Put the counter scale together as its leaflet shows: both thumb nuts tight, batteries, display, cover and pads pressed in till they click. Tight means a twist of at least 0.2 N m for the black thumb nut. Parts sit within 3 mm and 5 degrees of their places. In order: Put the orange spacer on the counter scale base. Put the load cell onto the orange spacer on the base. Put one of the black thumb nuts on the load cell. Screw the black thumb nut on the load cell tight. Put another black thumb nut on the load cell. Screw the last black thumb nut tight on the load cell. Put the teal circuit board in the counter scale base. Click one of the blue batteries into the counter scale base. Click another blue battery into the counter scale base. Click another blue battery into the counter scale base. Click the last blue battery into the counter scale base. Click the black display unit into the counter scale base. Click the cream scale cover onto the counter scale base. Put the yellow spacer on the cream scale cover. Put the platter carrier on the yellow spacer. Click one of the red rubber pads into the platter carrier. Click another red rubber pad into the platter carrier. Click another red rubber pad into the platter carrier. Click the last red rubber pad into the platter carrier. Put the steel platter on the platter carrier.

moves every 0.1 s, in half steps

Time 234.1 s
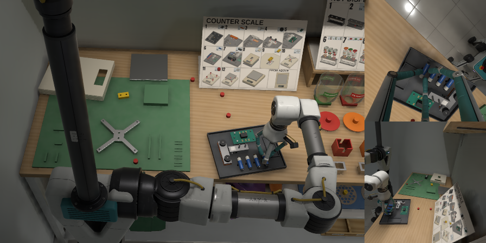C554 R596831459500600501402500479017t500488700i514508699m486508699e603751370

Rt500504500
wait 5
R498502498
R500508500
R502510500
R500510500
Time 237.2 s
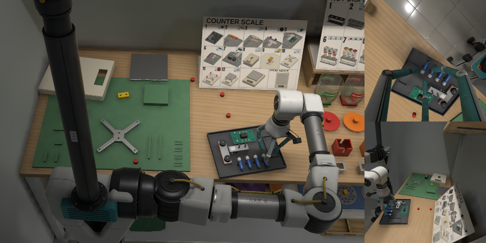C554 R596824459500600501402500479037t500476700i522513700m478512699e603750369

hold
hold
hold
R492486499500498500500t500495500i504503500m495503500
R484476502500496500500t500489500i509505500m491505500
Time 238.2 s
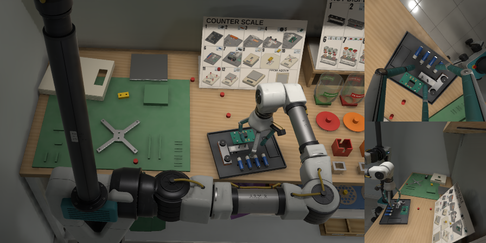C554 R579820464500600501406500467065t500461700i534519700m466519699e603751376

R348496537500470500500
R340498540500470500500e493512606
R335498542500468500500
R335496542500468500500
R334498539500468500500
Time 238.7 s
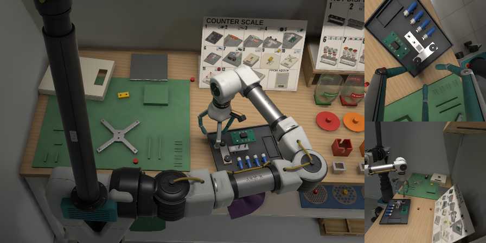C554 R545820473500600501416501446065t500461700i534519700m466520699e600754400

R336498540500468500500
R336498540500468502500e440508640
R336496540500468502500
R336496540500468502500
R336498540500468500500
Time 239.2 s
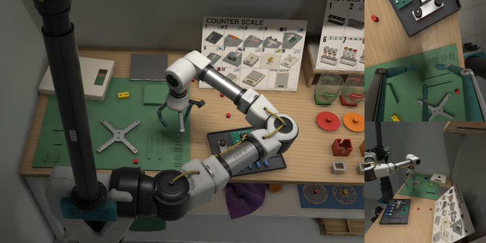C554 R509820481500600500431500427065t500461700i534519700m466520699e586756432

R336498540500468500500
R336498540502468500500e385502614
R336498540502468502500e378498603
R336498540502468502500
R336498540502468502500
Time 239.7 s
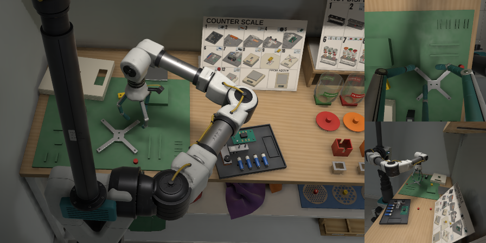C554 R473820490500600499451500413065t500461700i534519700m466520699e559756458

R336498540502468500500
R336498540502468500500
R338498540502468500500
R338498540502468502500
R342498538502470502500
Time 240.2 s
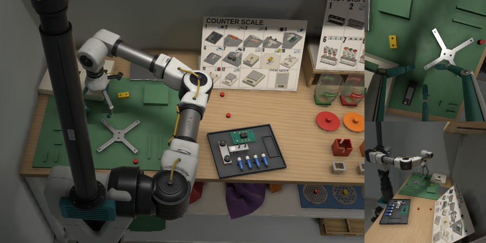C554 R441820498501600499471499404065t500461700i534519700m466520699e525755472

R350498535502472502500
R369500532502474500500
R390502526502478500500
R421510518504484501500
R450518512504490502500
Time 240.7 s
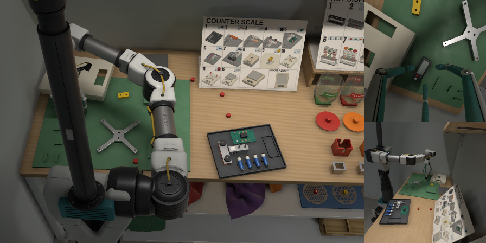C554 R413822505501600499490499400065t500461700i534519700m466520699e496754473

R475516505
hold
hold
hold
hold
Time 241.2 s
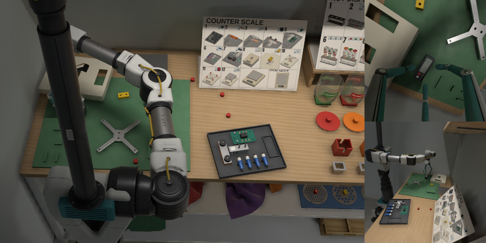C554 R411823506500600500491500400065t500461700i534519700m466520699e494755473

R501514496
R501530494
R501542494
R501542496
R499536496500502500500
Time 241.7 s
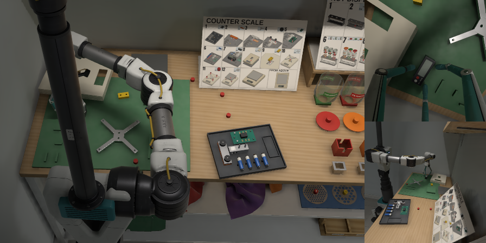C554 R411831505500600500491500400065t500461700i534519700m466520699e494758473

R498526498
R498514498
hold
hold
hold
Rt500515500i491495500m509495500
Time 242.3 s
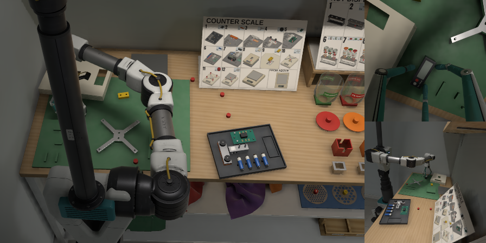C554 R411833505500600500490500400064t500462700i533519700m466519699e494760472

hold
Rt500514500
Rt500513499i496497500m504497500
Rt500517497i494495498m506494499
Rt500520496i492492498m508491499
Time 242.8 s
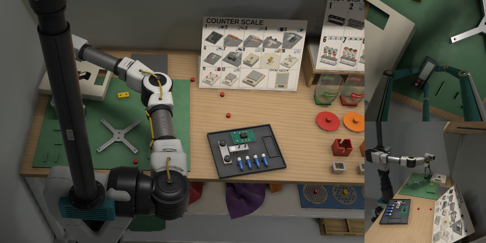C554 R411833505500600500490500400046t500477701i527519700m473519700e494760473

Rt500522494i491488497m510487498
Rt500522493i490483496m511483496
Rt500521493i490479495m512480495
hold
hold
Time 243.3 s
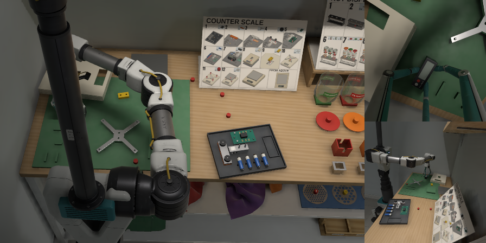C554 R411833505500600500490500400045t500476701i527516700m475517700e494760473

hold
R498494498
R498486498
R498474498
R498464498
R498454498
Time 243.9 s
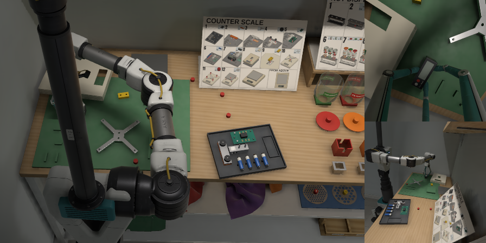C554 R411831505500600500490500400045t500475701i527516700m475517700e494759473

R498448498
R498450498
R498458498
R498472498
hold
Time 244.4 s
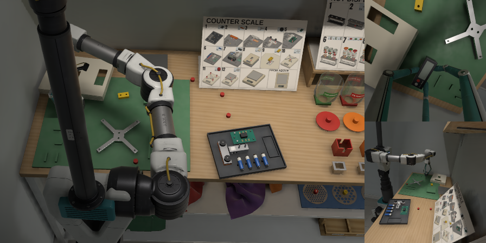C554 R411821505500600500490500400045t500475701i527516700m475517700e494754473

R498494498
hold
hold
R502482498
R508468497
R527464493500504500500
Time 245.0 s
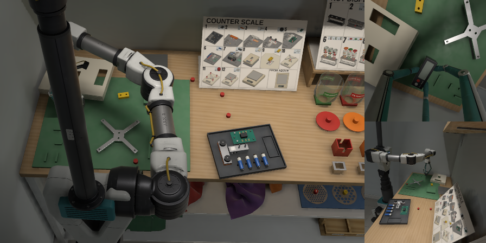C554 R412818505500600500491500400045t500475701i527516700m475517700e495752473

R550474488500510498500
R580486486500516498500
R605494481500520500500
R630496478498526500500
R646498474498528500500
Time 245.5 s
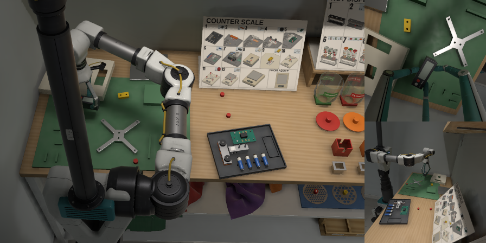C554 R430815503500600501479501402044t500475701i527516700m475517700e514752473

R655498473498530498500
R659498470500530498500
R659496470500532498500
R659496470498532500500
R659496472498532500500
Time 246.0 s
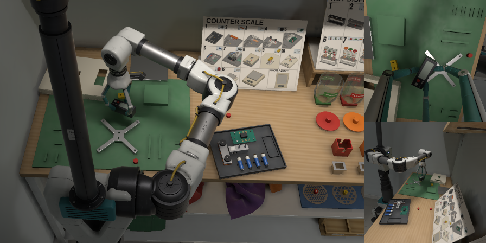C554 R465815497500600501457501410044t500475701i527516700m475517700e547753465

R659498472498530498500
R659498472498530498500
R659498472498530498500
R659496472500532498500
R659496472500532498500
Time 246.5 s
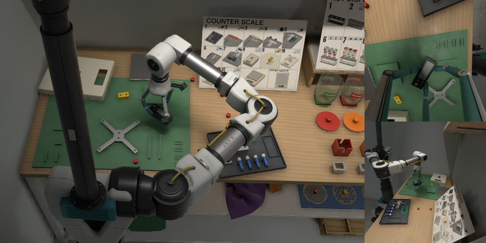C554 R497815492500600501439501421044t500475701i527516700m475517700e575754445

R659496472500532498500e593494385
R659498472498530498500e586494380
R659496472500530500500e574494378
R659498470500530500500e564496377
R659496470500532498500
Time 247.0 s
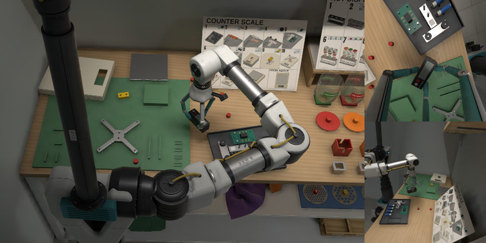C554 R535815486500600501421501439044t500475701i527516700m475517700e594753419

R659496472500532498500
R659496472500532498500
R661496472500530498500
R659496472500530498500
R657496472500530498500
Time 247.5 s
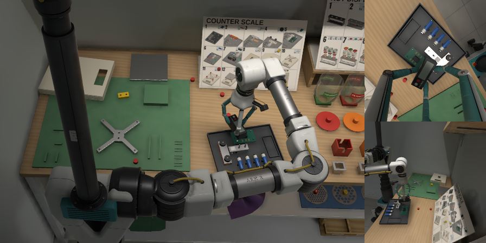C554 R571815481501600501409501460044t500475701i526516700m475517700e601752397

R644496474500528498500
R630498476500526498500
R607510479500522498500
R583524484502516498500
R556546489502512498500
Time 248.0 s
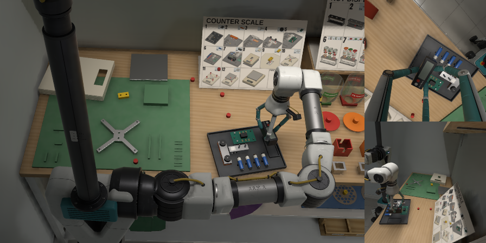C554 R599817476501600501403501477044t500475701i526516699m475517700e603752387

R533564492
R517566496500504498500
R506556497
R500532498
hold
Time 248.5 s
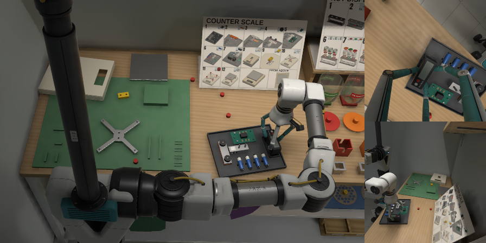C554 R604829476501600501402502480044t500475701i526516699m475517700e603753385

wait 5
R496496499
hold
hold
R496500498
R497504496
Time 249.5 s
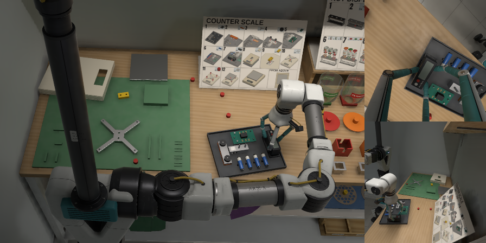C554 R603830476501600501402502480044t500475701i526516699m475517700e603753385

R497508496
R496510498
hold
hold
R498498498
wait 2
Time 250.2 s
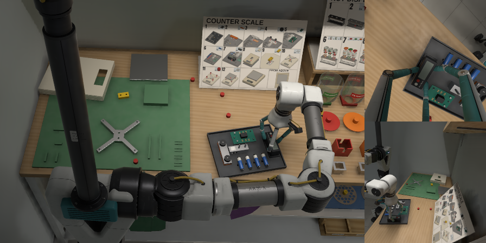C554 R603832476502600501402502480044t500475701i526515699m475516700e603753385

R496500498502500500500
R496502498
R496504498
R498506500
R498506500
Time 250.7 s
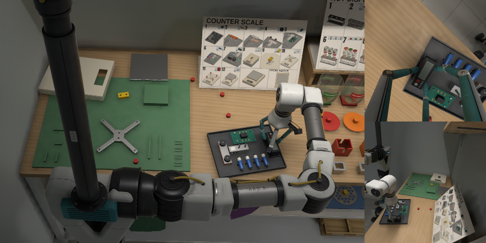C554 R603833476502600502402502481044t500475701i526515699m476516700e603753385

hold
R496500499
R496496499
R496492499500500500500
R496490499
hold
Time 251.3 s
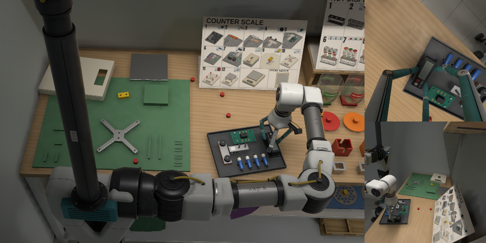C554 R603833476502600502402502481044t500475701i526515699m476516700e603753385

hold
Rt500504499i499500500m499499500
R496490499t500502500m500499500
R496482498t500499500i500499500m499500500
R496474498i501499500
R498462498t500499500i502500500m498500500
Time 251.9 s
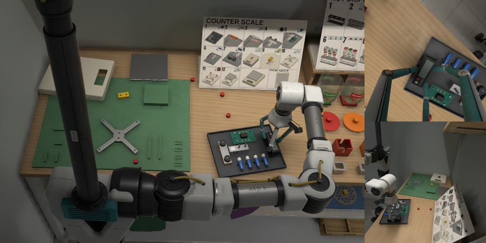C554 R603831476501600502402502481047t500472702i527516700m475517700e603753384

R498454498t500499500i503501500m498501500
R498454498t500495499i505503500m495502500
R498460498t500488499i509505500m491504500
R498472498t500490499
Rt500495499i503502500m497501500
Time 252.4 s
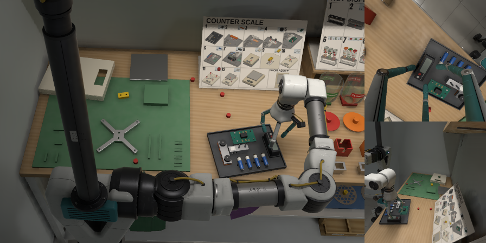C554 R603823476502600502402502481067t500461701i536521700m466521700e603752384

Ri499500500m500499499
Ri497499499
Ri498499500
Ri499499500 B500501501
B502508509
B504519521
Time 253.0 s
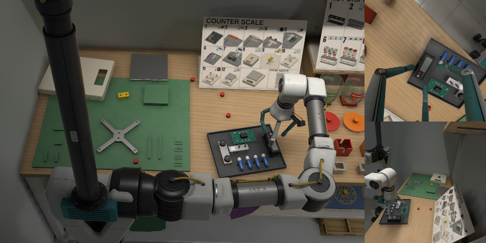C554 R603822476501600502402502480066t500460700i534520700m466520699e602752386

Rt500501500 B505526527
B504523522
hold
hold
hold
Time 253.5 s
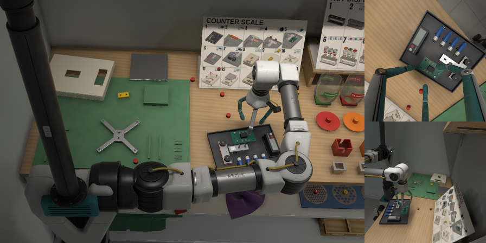C554 R584821487502600502404503474066t500461700i534520700m466520699e592752397

hold
hold
hold
hold
hold
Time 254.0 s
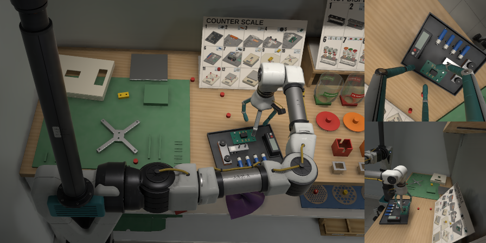C554 R587822487501600502403502474066t500461700i534520700m466520699e592752396

hold
hold
hold
R479496503500496500500t500495500i503502500m496502500
R459496509500492500500t500490500i508505500m492505500
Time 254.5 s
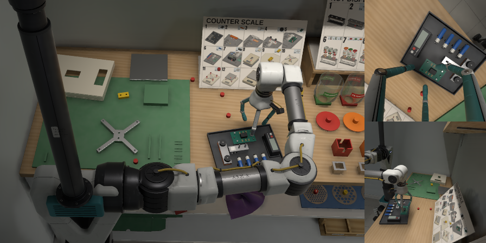C554 R585822488501600502404502473071t500458700i536521700m464521699e592752397

R430496515500488500500t500485500i513507500m488507500
R411496521500484500500t500484500i515508500m486508500
R384496528498480500500t500484500i515508500m485508500
R364496535498476498500t500485500i514508500m486508500
R350496539498474498500
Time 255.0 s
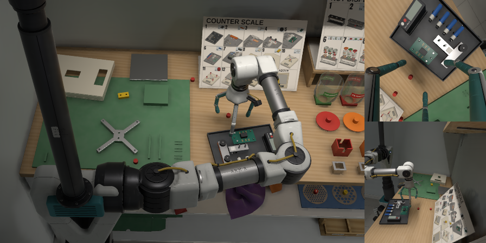C554 R562822494502600501409502460123t500432700i559534700m442534700e590754406

R346496541498472500500
R342496540498472500500e463510600
R342496538498472500500e454508605
R342494540500472500500
R342494538500470502500
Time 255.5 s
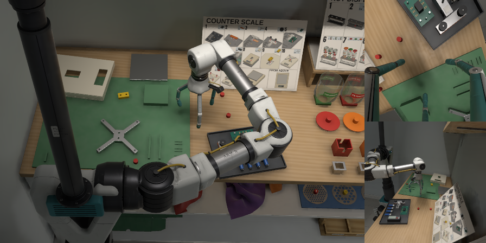C554 R528821503502600501419502441127t500430700i561535700m440535699e581757429

R342496538500470502500
R342496538498472500500
R342496540498472500500
R340496540498472500500
R342496538500472502500
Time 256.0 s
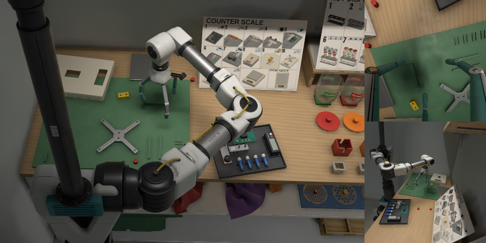C554 R494821511502600499434501425127t500430700i561535700m440535699e562760453

R342496538500472502500
R342496538500472500500
R342496540500472500500
R342496540500470500500
R342496538500472502500
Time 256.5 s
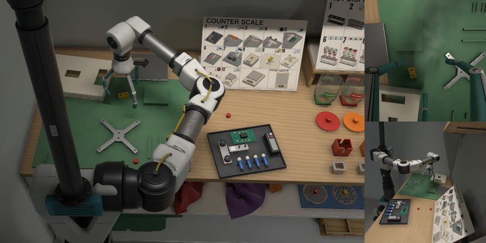C554 R460821520502600498452499412127t500430700i561535700m440535699e534760471

R342496538502472502500
R342496538502472502500
R344496541502470500500
R344496539500472500500
R348496537500472500500
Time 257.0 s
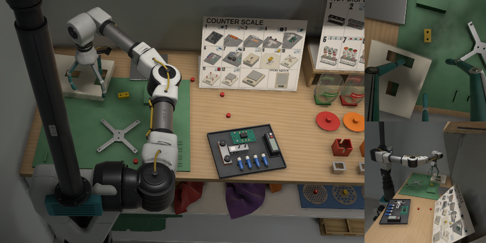C554 R425821529502600497471498404127t500430700i561535700m440535699e499757479

R355496534502474502500
R373498530502478502500
R396502527502482502500
R429510519502486500500
R456518511
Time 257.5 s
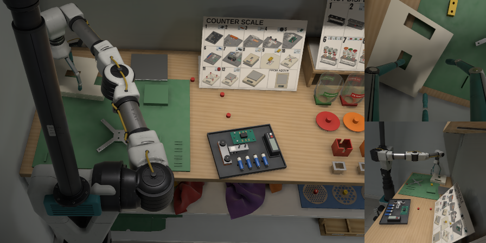C554 R401822535502600496486497401127t500430700i561535700m440535699e464752473

R479516503504496501500
hold
R498502498
hold
hold
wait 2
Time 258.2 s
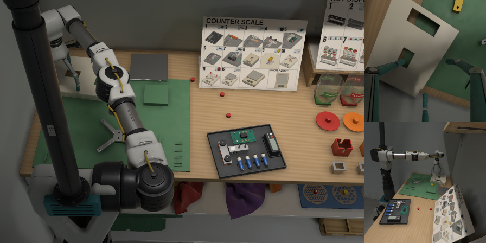C554 R400824536502600498487498401127t500430700i561535700m440535699e460753472

R501498494
hold
hold
hold
R501512494
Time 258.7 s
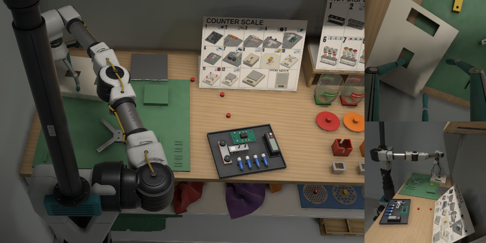C554 R400824536502600498487498401127t500430700i561535700m440535699e460753472

R503528492498500500500
R503540492
R503540494
R501532494
R501524494
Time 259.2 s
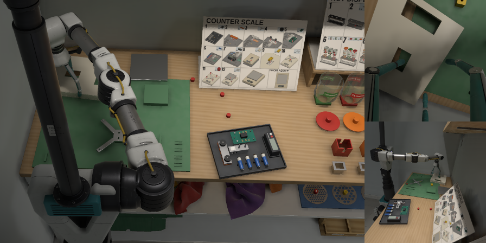C554 R400832535502600497487497401127t500430700i561535700m440535699e461757472

R501512496
hold
R501500496
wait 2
Rt500512500i491495500m508495500
Rt500516500
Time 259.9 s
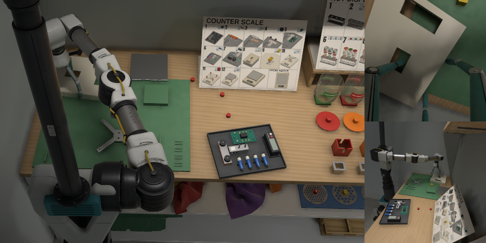C554 R400833535502600497487497401122t500433700i559534700m441534699e461758472

hold
Rt500515499i496498500m504497500
Rt500518499i494495500m506494501
Rt500521498i493492499m508491500
R499496496500500500500t500523498i491488499m510486500
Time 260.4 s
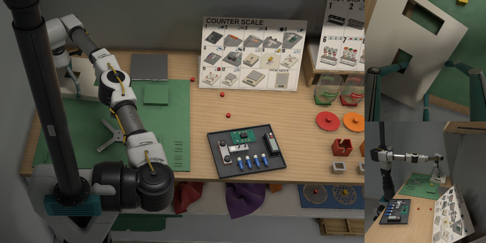C554 R400833535502600497487497401111t500443699i554535699m445535699e461758472

Rt500523498i491483499m512482499
Ri490479500m513478500
hold
hold
hold
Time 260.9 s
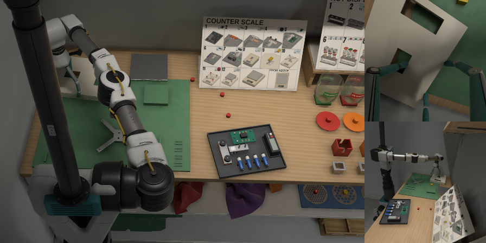C554 R400833535502600496487496401109t500442699i554532699m447533699e460758472

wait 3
R502488496
R504480497
R510466497
R514458498
R517448496
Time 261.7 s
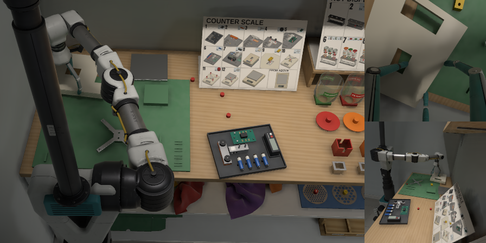C554 R402828535502600496487496401109t500442699i554532699m447533699e463756473

R517448496
R517448496
R515454496
R511468495
hold
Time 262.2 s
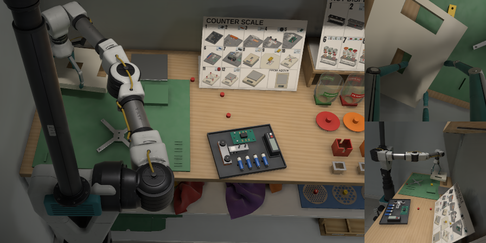C554 R405819535502600496487496401109t500442699i554532699m447532700e468752475

hold
R498496498
hold
hold
R501478496
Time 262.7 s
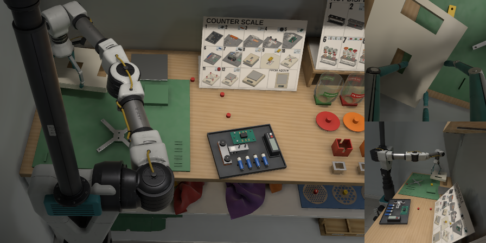C554 R405819535502600496487496401109t500442699i554532699m447533700e468752475

R507462493
R528458483502498500500
R552468472502496500500
R579482464502496500500
R594490456502496500500
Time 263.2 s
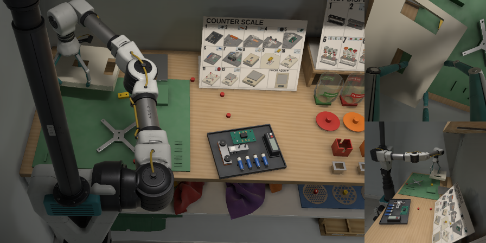C554 R415813531501600497489497401109t500442699i554532699m447532700e482750478

R603494453500494500500
R603496451500494500500
R603496453500494500500
R601498450500494500500
R601496452500494498500
